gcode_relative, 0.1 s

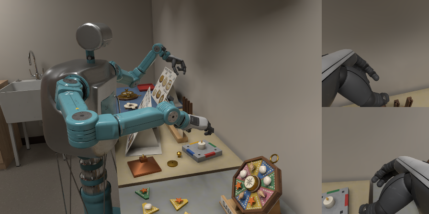R 571 -188 228, -1 70 -71, 100 1 0, 52, tips 16 13 124, 21 80 125, 4 80 125. L 463 474 340, 27 -49 -83, -86 -50 1, 19, tips 15 -22 124, 15 -69 125, 6 -44 74. Base. Camera 566 -1136 648, -14 94 -32, 99 14 -4

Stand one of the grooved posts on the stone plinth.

T1 G91 G1 X-1.4 Y-8.6 Z6.3 A0.2 B0.0 C-0.1 S52.4
T2 G91 G1 X2.4 Y10.3 Z-24.3 A4.0 B1.9 C-1.7 S19.7
